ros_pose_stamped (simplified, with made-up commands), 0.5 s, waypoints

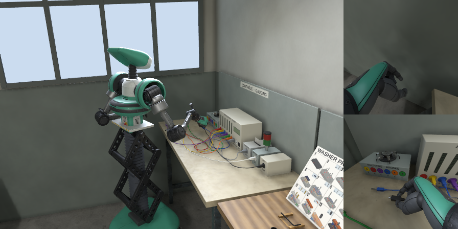R 535 -96 66, 28 52 -81, 88 -47 0, 1, tips 14 36 124, 18 58 125, 7 44 63, -10 42 57, -22 41 51. L 282 365 100, 57 15 -81, 27 -96 2, 13, tips 15 -27 125, 15 -66 125, 6 -43 74, -10 -40 66, -22 -39 60. Base. Camera -903 -1725 850, 55 78 -30, 81 -59 -5
right_pose: {position: {x: 0.5348, y: -0.0961, z: 0.0661}, orientation: {x: -0.817, y: -0.487, z: -0.263, w: 0.158}}
right_gripper: {position: 0.0006}
right_thumb: {thumb_x: 0.0145, thumb_y: 0.0357, thumb_z: 0.1236}
right_index: {index_x: 0.0180, index_y: 0.0583, index_z: 0.1254}
right_middle: {middle_x: 0.0067, middle_y: 0.0445, middle_z: 0.0632}
right_ring: {ring_x: -0.0102, ring_y: 0.0418, ring_z: 0.0566}
right_little: {little_x: -0.0217, little_y: 0.0415, little_z: 0.0512}
left_pose: {position: {x: 0.2819, y: 0.3645, z: 0.0997}, orientation: {x: -0.941, y: -0.132, z: -0.309, w: 0.034}}
left_gripper: {position: 0.0127}
left_thumb: {thumb_x: 0.0148, thumb_y: -0.0273, thumb_z: 0.1248}
left_index: {index_x: 0.0151, index_y: -0.0665, index_z: 0.1254}
left_middle: {middle_x: 0.0065, middle_y: -0.0434, middle_z: 0.0740}
left_ring: {ring_x: -0.0100, ring_y: -0.0404, ring_z: 0.0657}
left_little: {little_x: -0.0216, little_y: -0.0392, little_z: 0.0596}
base: {forward: 0.0000, left: 0.0000, turn_left: 0.000}

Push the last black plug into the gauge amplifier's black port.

right_pose: {position: {x: 0.5045, y: -0.1896, z: 0.0868}, orientation: {x: -0.893, y: -0.328, z: -0.289, w: 0.108}}
right_gripper: {position: 0.0003}
right_thumb: {thumb_x: 0.0190, thumb_y: 0.0588, thumb_z: 0.1145}
right_index: {index_x: 0.0203, index_y: 0.0347, index_z: 0.1149}
right_middle: {middle_x: 0.0067, middle_y: 0.0454, middle_z: 0.0622}
right_ring: {ring_x: -0.0106, ring_y: 0.0421, ring_z: 0.0565}
right_little: {little_x: -0.0214, little_y: 0.0415, little_z: 0.0510}
left_pose: {position: {x: 0.2819, y: 0.3645, z: 0.1000}, orientation: {x: -0.942, y: -0.133, z: -0.307, w: 0.032}}
left_gripper: {position: 0.0125}
left_thumb: {thumb_x: 0.0150, thumb_y: -0.0273, thumb_z: 0.1243}
left_index: {index_x: 0.0150, index_y: -0.0664, index_z: 0.1254}
left_middle: {middle_x: 0.0064, middle_y: -0.0434, middle_z: 0.0741}
left_ring: {ring_x: -0.0100, ring_y: -0.0404, ring_z: 0.0654}
left_little: {little_x: -0.0213, little_y: -0.0392, little_z: 0.0593}
base: {forward: 0.0000, left: 0.0001, turn_left: 0.000}
